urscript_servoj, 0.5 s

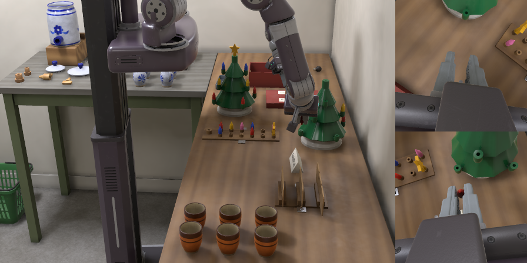R joints 21 47 51 64 -114 -47 25, 465 -182 130, 18 65 -74, 96 -27 0, 11. L joints 7 58 26 86 -89 -38 16, 486 103 117, 22 -60 -77, -94 -35 0, 20. Torso joints 913. Base. Camera 152 -1692 805, 0 91 -42, 100 -1 -3
servoj([0.3636, 0.8122, 0.8843, 1.1187, -1.9827, -0.8259, 0.4445]) # right
rq_move(226) # right
servoj([0.1276, 1.0199, 0.4517, 1.4987, -1.5489, -0.6712, 0.2715]) # left
rq_move(200) # left
set_torso([0.913])
set_base([0.000, 0.000, 0.0000])

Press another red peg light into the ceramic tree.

servoj([0.2649, 1.2294, 0.5307, 0.7795, -2.0991, -0.9014, 0.7855]) # right
rq_move(254) # right
servoj([0.1279, 1.0179, 0.4535, 1.5007, -1.5474, -0.6717, 0.2686]) # left
set_base([0.000, 0.000, 0.0001])
